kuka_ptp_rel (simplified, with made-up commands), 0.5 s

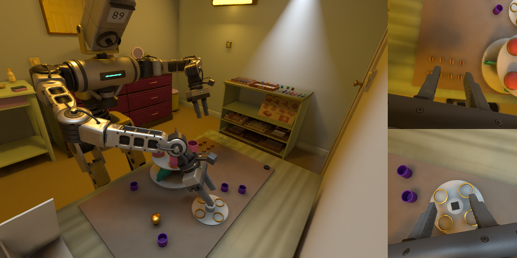R joints 76 12 -87 52 69 -48 -162, 674 -45 77, 51 25 -82, 44 -90 0, 56. L joints 95 69 -90 128 75 -77 -128, 428 245 200, 41 -6 -91, -15 -99 0, 40. Torso joints 389. Base. Camera 883 -454 547, -52 72 -46, 79 61 6

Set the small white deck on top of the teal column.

R: PTP_REL {A1 -0.62, A2 -0.86, A3 0.01, A4 -1.55, A5 -0.02, A6 0.72, A7 -0.66}
L: PTP_REL {A1 -0.86, A2 1.08, A3 -0.41, A4 0.20, A5 -0.82, A6 1.29, A7 -0.58}
